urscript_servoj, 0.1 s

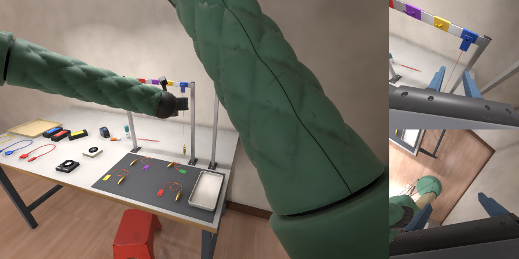R joints 125 -5 58 122 42 96 51, 219 -622 586, 0 0 -100, 0 -100 0, 110. L joints 119 4 -118 99 28 -41 -66, 825 -313 354, 76 -55 -34, -56 -82 9, 42. Torso joints 642. Camera 143 -44 627, 79 -40 -48, -45 -89 0
servoj([2.1859, -0.0947, 1.0124, 2.1260, 0.7359, 1.6799, 0.8822]) # right
rq_move(0) # right
servoj([2.0812, 0.0703, -2.0576, 1.7261, 0.4873, -0.7232, -1.1488]) # left
rq_move(158) # left
set_torso([0.642])

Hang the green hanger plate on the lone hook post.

servoj([2.1852, -0.0968, 1.0116, 2.1265, 0.7352, 1.6807, 0.8827]) # right
servoj([2.1012, 0.0297, -2.0812, 1.7225, 0.6752, -0.7847, -1.1459]) # left
